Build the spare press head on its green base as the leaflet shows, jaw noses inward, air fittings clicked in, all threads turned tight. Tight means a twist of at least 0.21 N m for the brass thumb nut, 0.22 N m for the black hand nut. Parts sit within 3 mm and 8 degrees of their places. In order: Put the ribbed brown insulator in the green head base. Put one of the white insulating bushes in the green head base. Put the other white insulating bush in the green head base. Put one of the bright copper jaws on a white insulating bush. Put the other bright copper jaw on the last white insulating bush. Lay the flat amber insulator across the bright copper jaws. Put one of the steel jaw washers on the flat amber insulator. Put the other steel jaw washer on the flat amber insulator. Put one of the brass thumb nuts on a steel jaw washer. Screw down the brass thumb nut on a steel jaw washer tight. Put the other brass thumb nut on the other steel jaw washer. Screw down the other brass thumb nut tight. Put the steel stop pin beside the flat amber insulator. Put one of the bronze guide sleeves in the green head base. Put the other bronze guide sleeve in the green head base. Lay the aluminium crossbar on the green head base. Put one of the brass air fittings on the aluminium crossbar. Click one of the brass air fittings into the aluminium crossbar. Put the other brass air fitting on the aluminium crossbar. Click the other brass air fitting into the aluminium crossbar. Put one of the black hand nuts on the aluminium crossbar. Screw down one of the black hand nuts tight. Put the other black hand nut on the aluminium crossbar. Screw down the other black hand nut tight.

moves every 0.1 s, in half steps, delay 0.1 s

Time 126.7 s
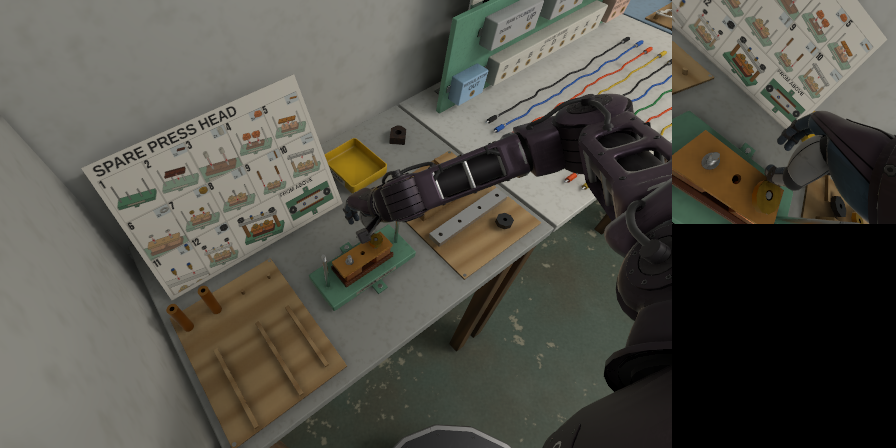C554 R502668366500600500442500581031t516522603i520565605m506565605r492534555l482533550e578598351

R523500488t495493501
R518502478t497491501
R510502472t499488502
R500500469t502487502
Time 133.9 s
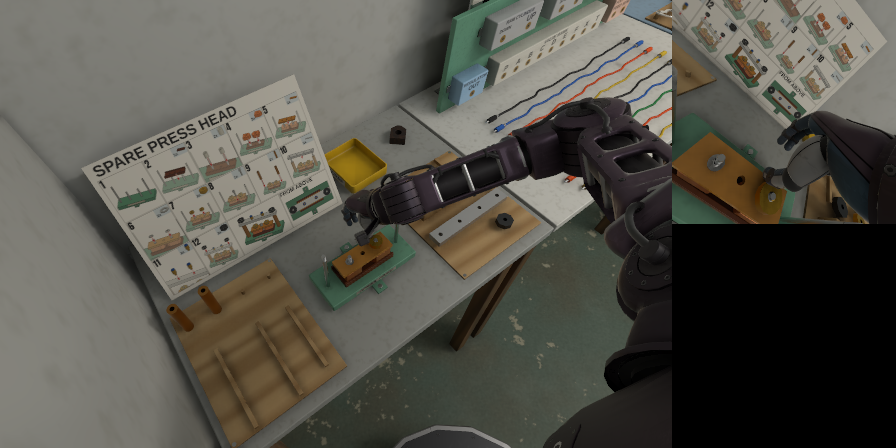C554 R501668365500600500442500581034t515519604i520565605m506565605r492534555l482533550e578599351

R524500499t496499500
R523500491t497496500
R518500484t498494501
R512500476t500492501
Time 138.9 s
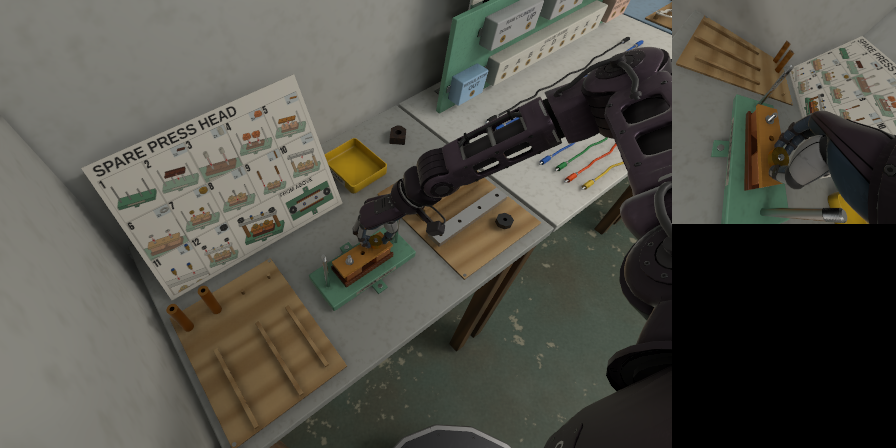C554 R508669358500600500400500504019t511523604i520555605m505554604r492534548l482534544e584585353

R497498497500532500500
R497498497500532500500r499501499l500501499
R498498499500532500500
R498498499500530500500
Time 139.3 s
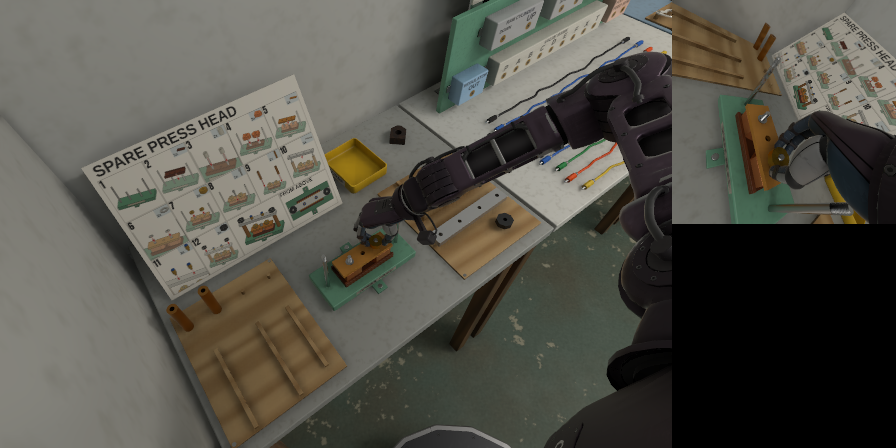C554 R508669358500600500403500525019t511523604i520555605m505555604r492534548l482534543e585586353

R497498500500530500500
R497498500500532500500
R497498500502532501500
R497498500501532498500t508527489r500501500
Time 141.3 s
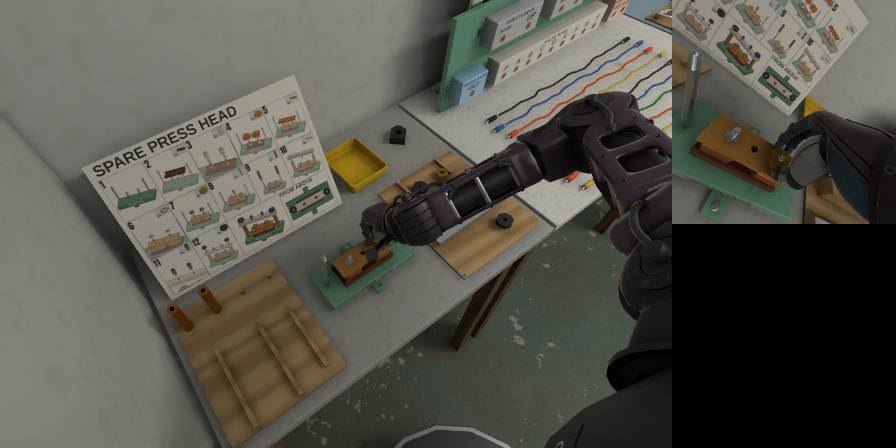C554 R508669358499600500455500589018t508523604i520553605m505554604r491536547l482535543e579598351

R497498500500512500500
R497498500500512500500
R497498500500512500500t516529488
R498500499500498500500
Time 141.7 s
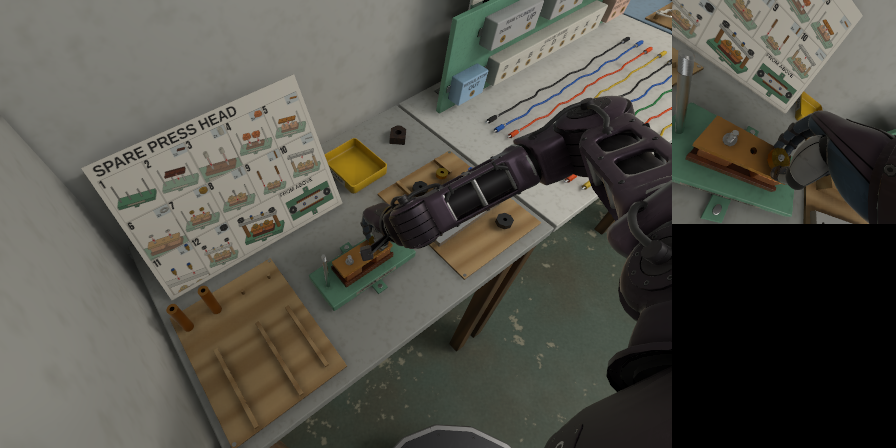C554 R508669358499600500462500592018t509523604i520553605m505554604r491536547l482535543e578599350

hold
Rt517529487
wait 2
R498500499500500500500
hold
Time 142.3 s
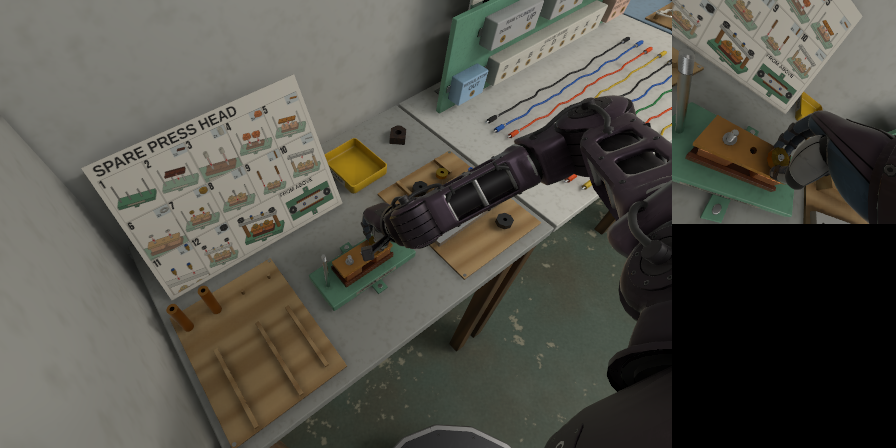C554 R508669358499600500460499592019t510523604i520553605m505554604r491536547l482535543e579599351

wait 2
Rt512524491i497488495m500491496
Rt506509498i499495499m500497499
Rt500499500i500501500m500501500
Rt501497500i500503500m500503500
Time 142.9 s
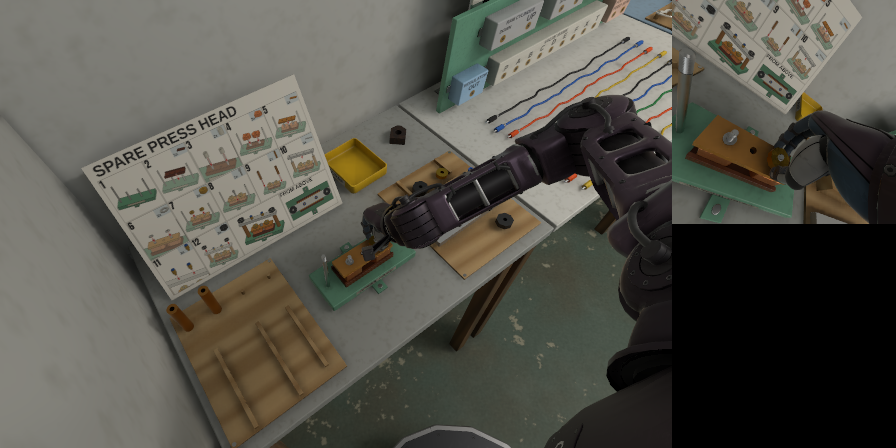C554 R508669358498600500460499592020t509522604i520554605m505555604r491536547l482535543e579599351

Rt501496500i500505500m500505500
Rt503493500i500509500m500509500r500498502l500498502
Rt504494500i500507500m500505501r500498505l500498504
Rt503497500i500504500m500503501r500498505l501499504
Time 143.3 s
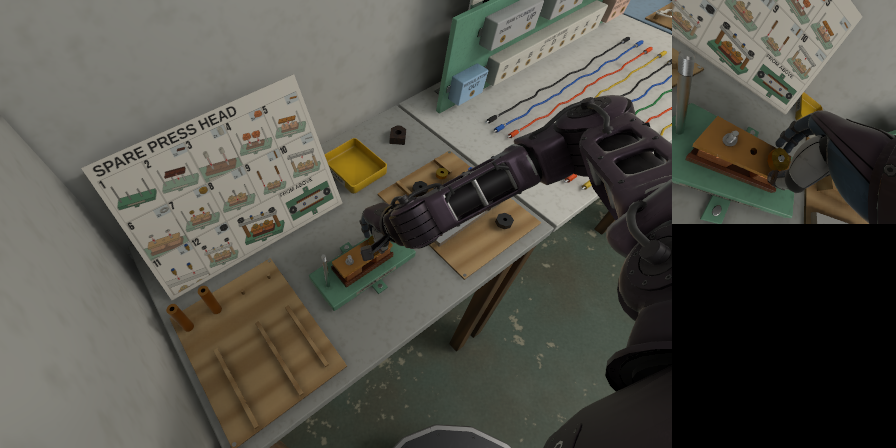C554 R507669358499600500460499592033t511516604i520561605m505562605r492535548l482534544e579599351

Rt501500500r500500503
Rt500501500r500500502
Rt500501500r500500502l500500501
Rl500500501
Rr500500502l500500501
Rl500500501
R500488497t500499500i500501500m500501500l500500501
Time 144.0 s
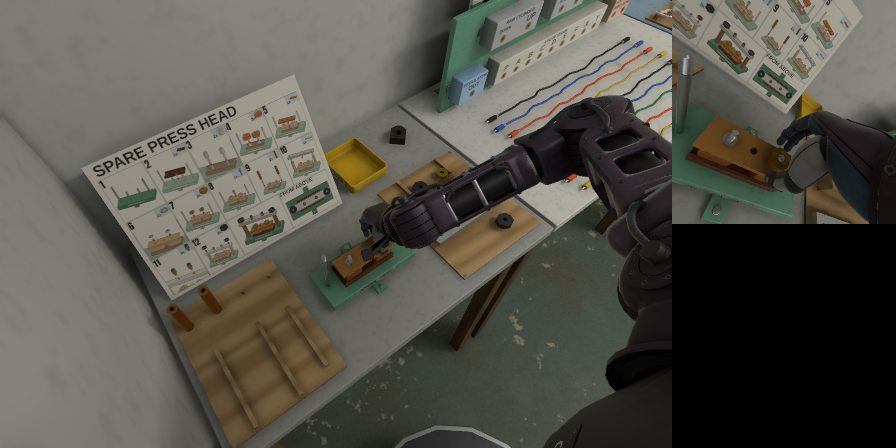C554 R508669358499600500460499592036t513515604i520563605m505563605r492533554l482533548e579599351

R498464499r500500501l500500501
R500432503l500500501
R505398507
R521394525500498497500
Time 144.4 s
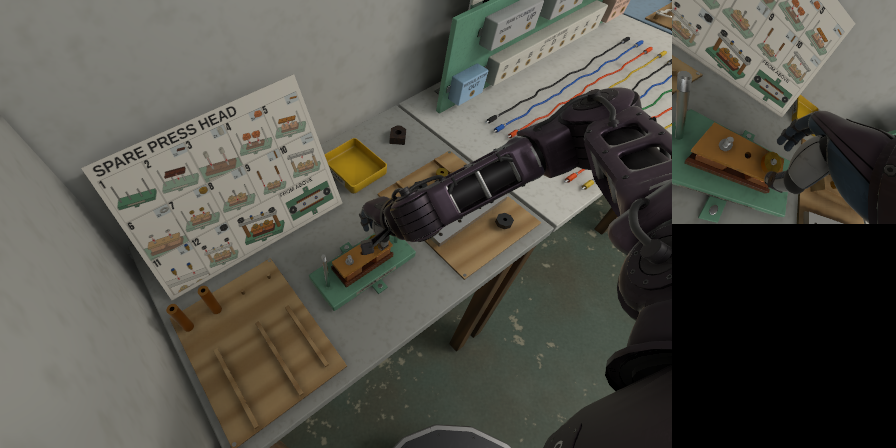C554 R508662358499600500460499592037t512514604i520564605m505564605r492533555l482533549e580595352

R544422557500494497500
R562466585500490500500
R574506602500488500500
R580528610500488500500
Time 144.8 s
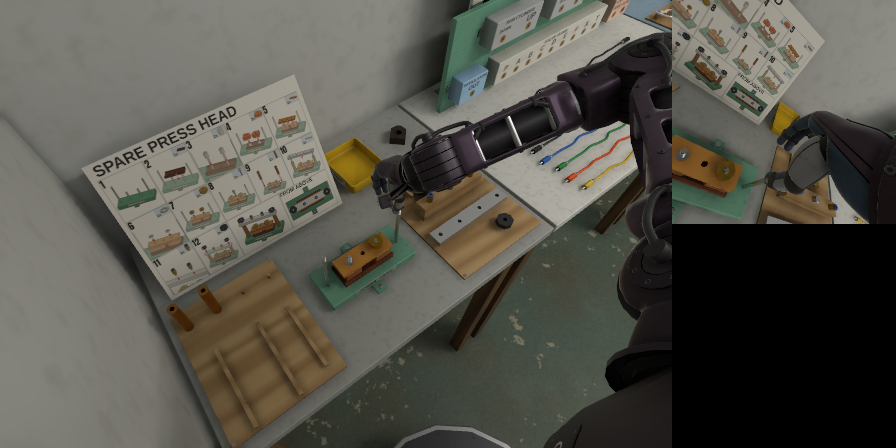C554 R515647368499600500457500590037t513514604i520564605m505564605r492534556l482533550e589577353

R581538612500488500500
R581538609500488500500
R581538609500488500500
R572536598501490498500
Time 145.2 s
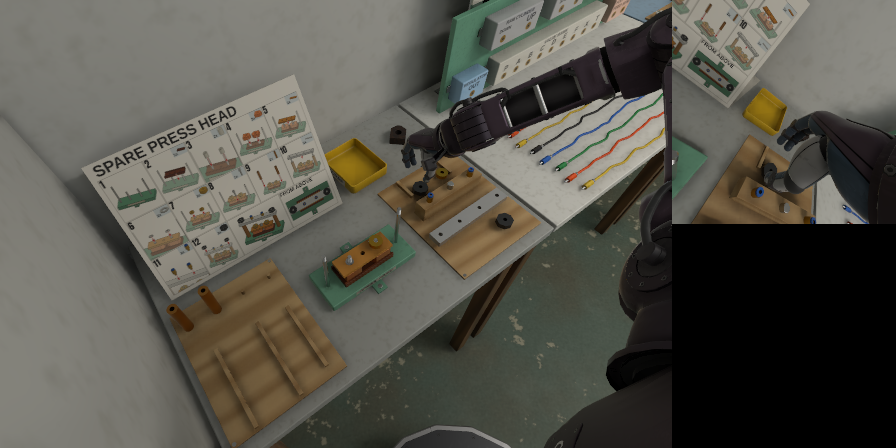C554 R532654391500600499449500586037t513514604i520564605m505564605r492534556l482533550e593568351

R554534573501492498500
R538532552500494500500
R531530544502494501500
R523534535
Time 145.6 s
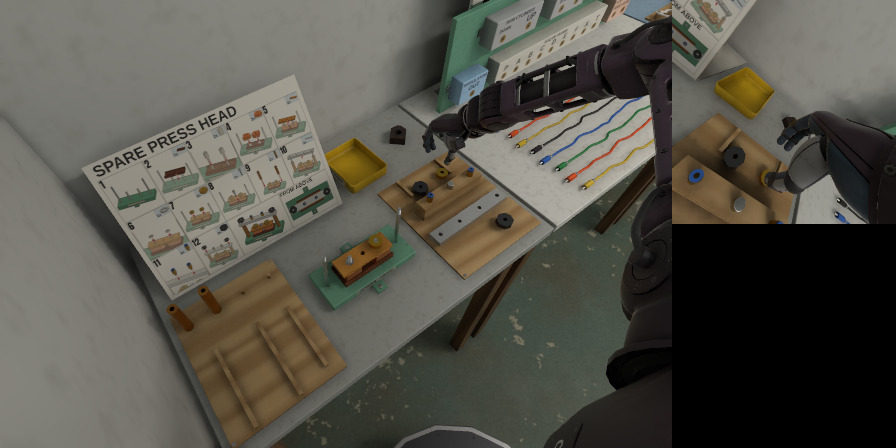C554 R545661408500600499444501583037t513514604i520564605m505564605r492534556l482533550e592573352

R515542520
R506534508
hold
R498502496
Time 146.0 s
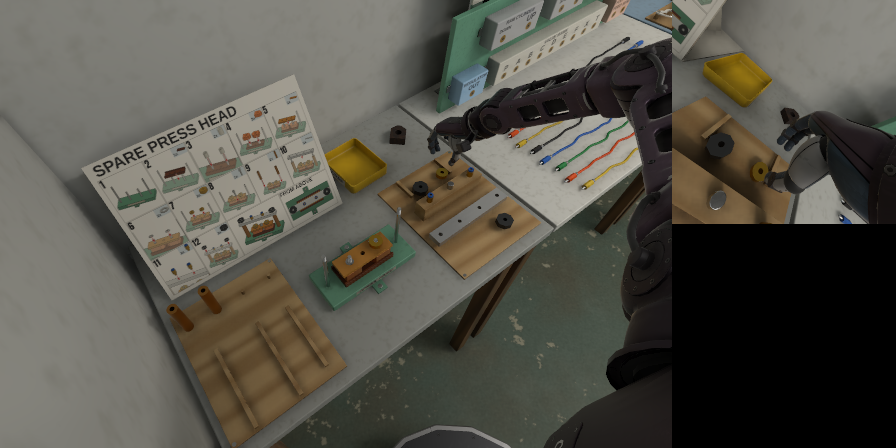C554 R549669413499600500442500582037t513514604i520564605m505564605r492534556l482533550e590581352

hold
hold
R500516497
R501536496
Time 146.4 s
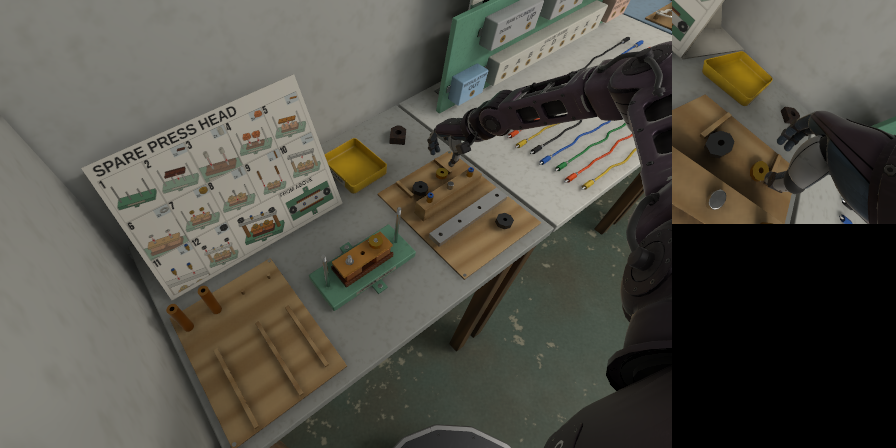C554 R549669413500600500442500582037t513514604i520564605m505564605r492534556l482533550e590582352

R502548494
R501548496
R501542496
R501532496
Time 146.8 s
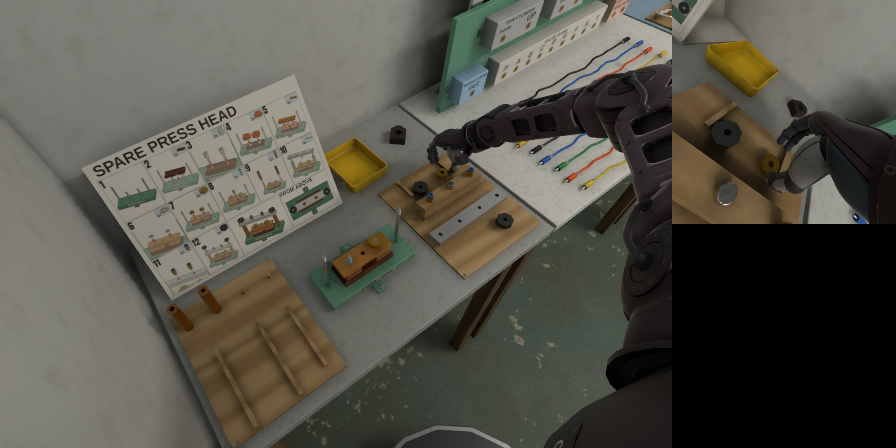C554 R549678413500600500442500582037t513514604i520564605m505564605r492534556l482533550e588590351

R500516497
hold
hold
Rt500505500i500495500m500495500
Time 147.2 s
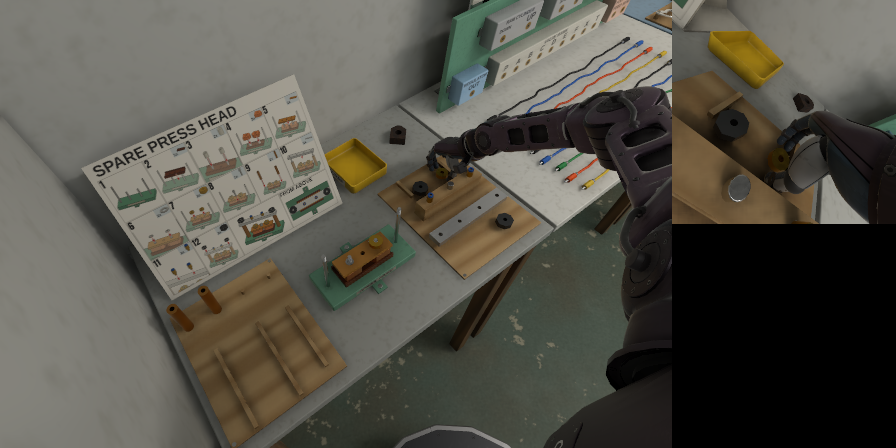C554 R550682413500600500442500582037t513514604i520564605m505564605r492534556l482533550e587595349

hold
Rt500505500i500495500m500495500
Rt500504500i500495500m500495500
Rt500504500i500495500m500495500
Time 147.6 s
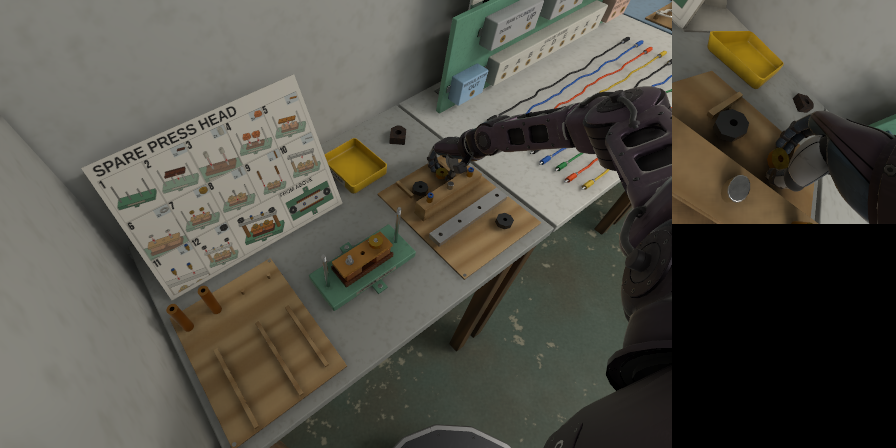C554 R550682413500600500442500582027t513519604i520559605m505559605r492534556l482533550e587595349

Rt500504500i500495500m500494500
Rt500499500i500495500m500499500
Rt500504499i499498499m500498498
Rt501511498i499497499m500496498r500500498l501500499
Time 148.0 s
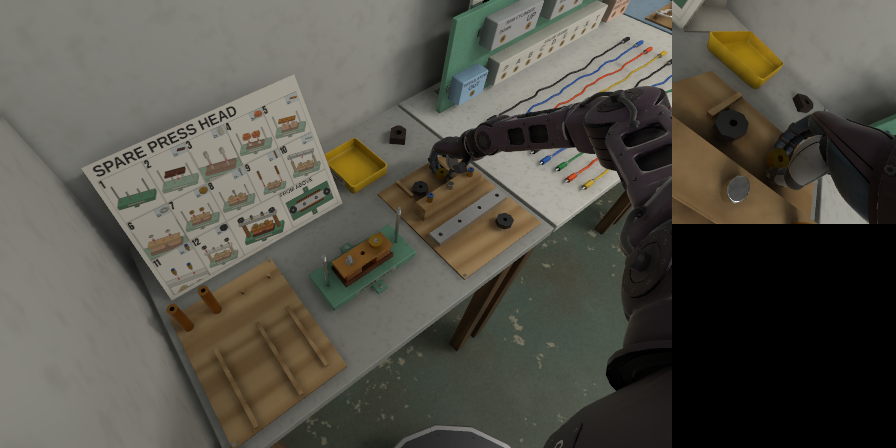C554 R550682413500600500442500582023t512519605i521554606m505555606r492534556l482533550e587595349

Rt501515496i499496498m500494497l501500498
Rt501511498i499496499m500495499r500500497
Rt501511497i499494498m500494498l501500498
Rr500500498l500500498
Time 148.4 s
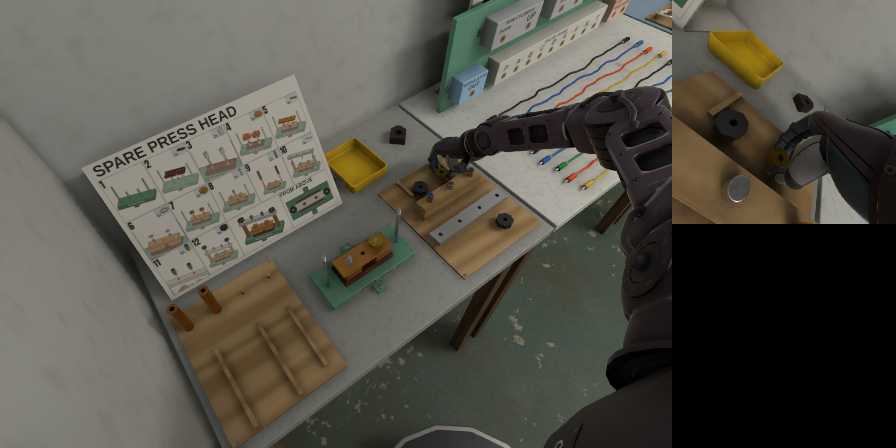C554 R550682413500600500442500582021t513522604i520555605m506555605r492533553l482533548e587595349

R498498496r500500498l500500498
Rt501512497m499494498r500500498l500500498
Rr500500498
Rr500500498l500501498
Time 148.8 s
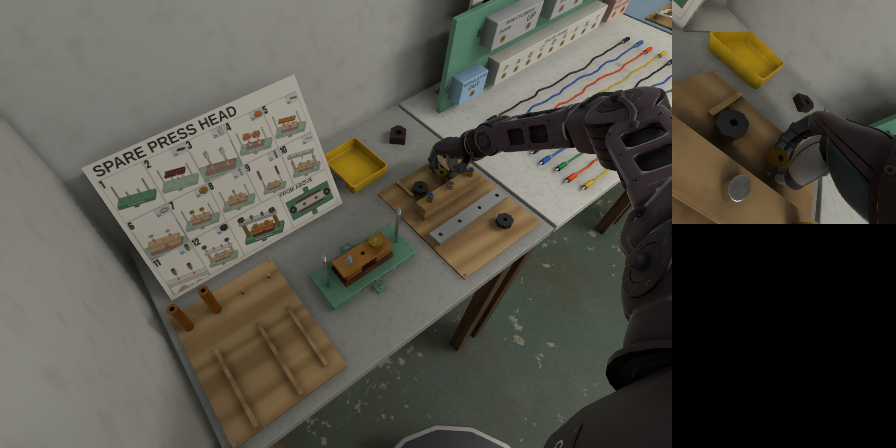C554 R550682413500600500442500582021t513522604i520555605m505555605r492533551l482533545e587595349

Rm500494498r500501498
R497496495t501513497i499494499
Rr500501499l500501499
Rm500493498r500501499
Ri499493498
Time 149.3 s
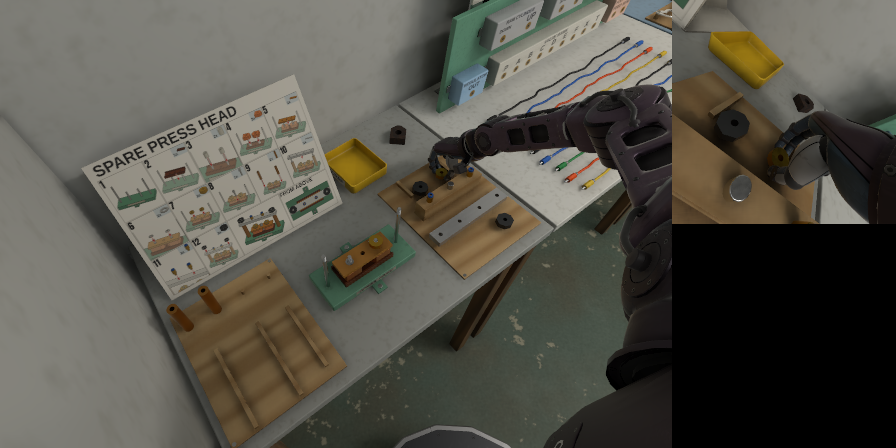C554 R549682413500600500442500582021t513522604i520555605m505555605r492534549l482534544e587595350

Rt501514497i499492498
Rt501514496r499501499
R497486497t501515496
R497464497
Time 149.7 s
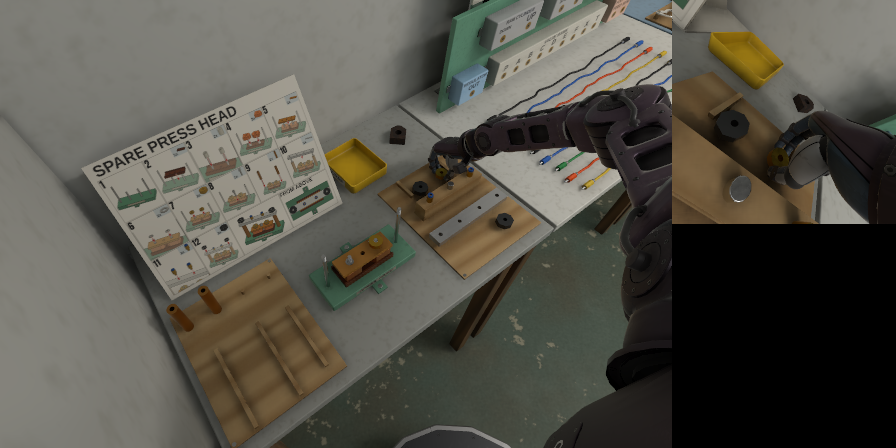C554 R549682413500600500442500582020t513522604i520555605m505555606r492535548l482535543e587595350

R497432495501498498500
R493402489500496500500
R485384480500494500500
R477378468500492500500
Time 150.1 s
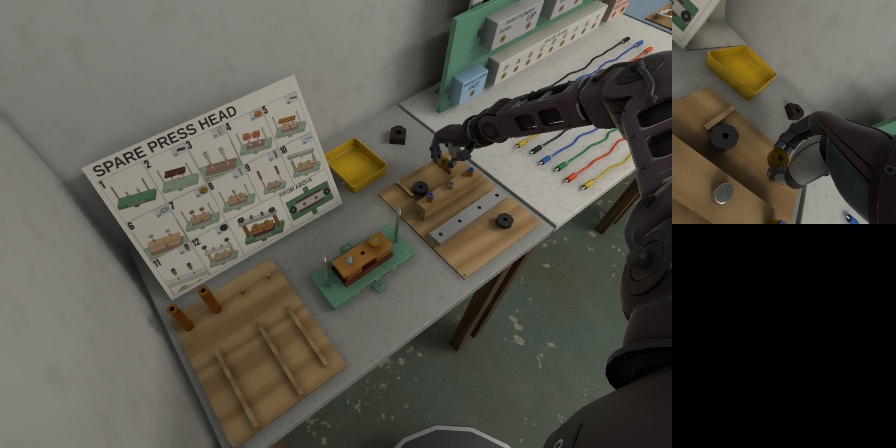C554 R549670413500600500441500581020t513522604i520555606m505555606r491536547l482535543e590582352

R463386451500486500500e520398491
R447406433498480499500e520422485
R432436415497474500500
R423470402499468502500
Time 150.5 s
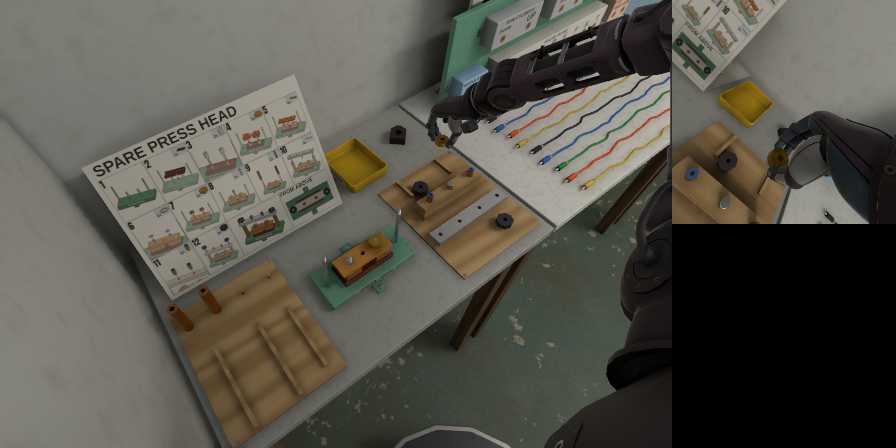C554 R543648405500600501434500575020t513522604i520555606m505555606r491536547l482535543e594562350

R416496397499466502500
R415510399499466502500
R415512399500466500500
R418514398500466500500
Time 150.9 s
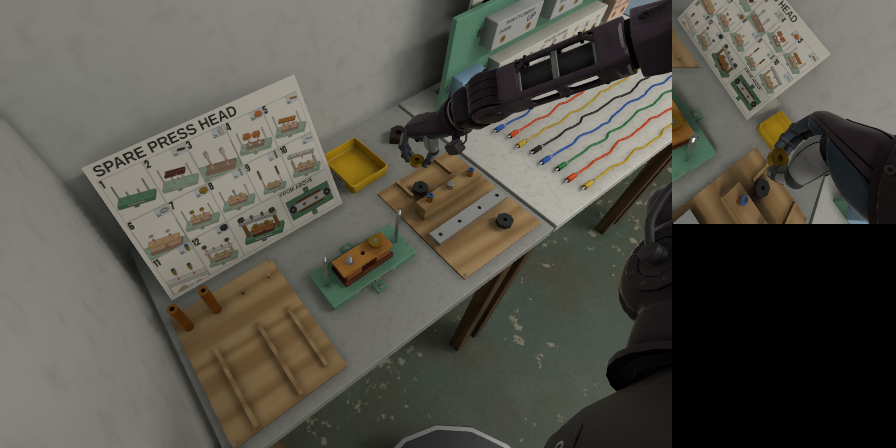C554 R526645386500600500419500559020t513522604i520555606m505555606r491536547l482535543e595562350

R420514400499466502500
R421516401499466502500
R423518408500468500500
R430526416500470500500
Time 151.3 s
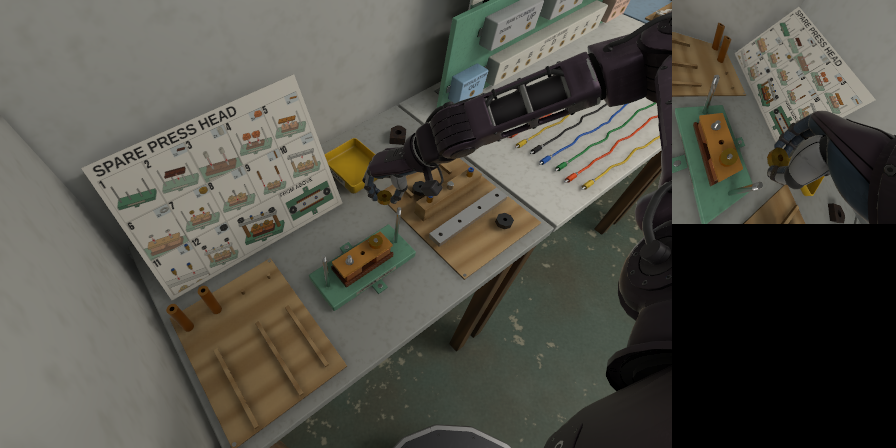C554 R510648366499600500407499538020t513522604i520555606m505555606r491536547l482535543e591573352

R441536427499474502500
R452548439499480502500
R468552458500486500500
R481550476
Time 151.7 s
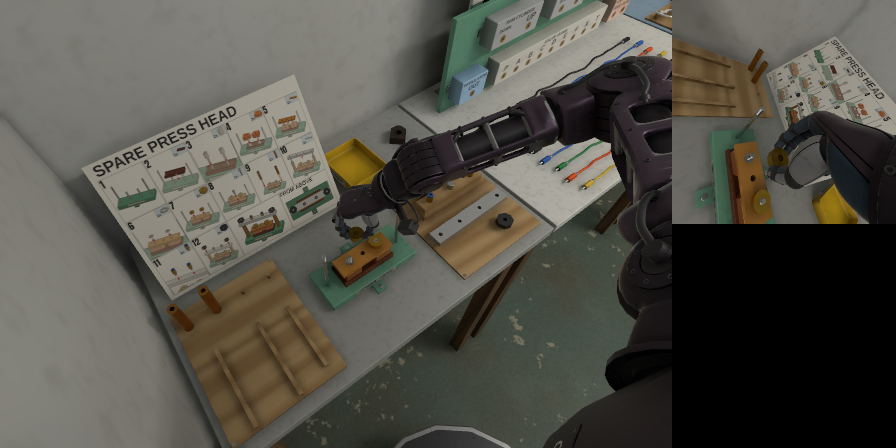C554 R497655351499600500402499520020t513522604i520555606m505555606r491536547l482535543e583588353

R493536489500498500500
hold
R500502497
hold
